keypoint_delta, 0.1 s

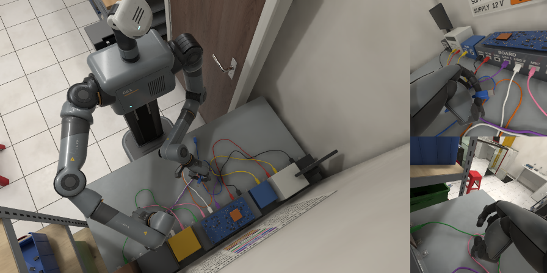R -188 1216 52, -8 97 -24, -83 6 55, 10, tips 17 28 107, 26 65 109, 6 44 75, -13 40 66. L 67 1267 264, 0 95 -31, -100 0 0, 2, tips 16 -34 108, 25 -59 109, 6 -45 63, -13 -42 57. Base. Camera 1342, 7 93 36, 100 -7 0

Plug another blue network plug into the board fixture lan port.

R500500500t500500500i500500500m500500500r500501500 L524505482520500499510501508t506474483i498525480m500500500r500501501 B500500500
